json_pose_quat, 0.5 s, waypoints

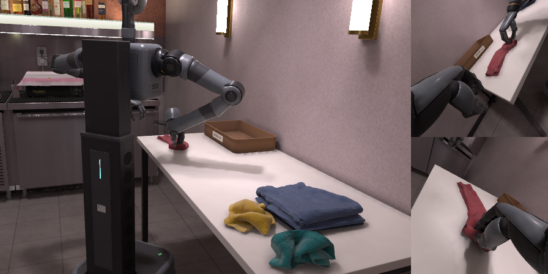R 288 -124 832, 14 3 -99, 96 24 15, 1, tips 17 39 122, 24 56 124, 6 56 125, -13 51 121. L 453 228 904, 6 -19 -98, -28 94 -20, 28, tips 17 -25 124, 26 -69 125, 6 -69 124, -15 -69 121. Base. Camera -1388 -1015 1367, 89 38 -25, 40 -91 4
{"right": {"position": [0.288, -0.124, 0.832], "rotation": [0.047, 0.615, 0.785, 0.057], "gripper": 0.001, "thumb": [0.017, 0.039, 0.122], "index": [0.024, 0.056, 0.124], "middle": [0.006, 0.056, 0.125], "ring": [-0.013, 0.051, 0.121]}, "left": {"position": [0.453, 0.228, 0.904], "rotation": [0.016, -0.142, 0.985, -0.101], "gripper": 0.028, "thumb": [0.017, -0.025, 0.124], "index": [0.026, -0.069, 0.125], "middle": [0.006, -0.069, 0.124], "ring": [-0.015, -0.069, 0.121]}, "base": [0.000, 0.000, 0.000]}

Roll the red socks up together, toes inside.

{"right": {"position": [0.285, -0.124, 0.823], "rotation": [0.075, 0.615, 0.779, 0.092], "gripper": 0.000, "thumb": [0.019, 0.049, 0.118], "index": [0.023, 0.050, 0.121], "middle": [0.006, 0.051, 0.122]}, "left": {"position": [0.453, 0.229, 0.904], "index": [0.025, -0.069, 0.125], "middle": [0.006, -0.069, 0.125], "ring": [-0.014, -0.069, 0.121]}}
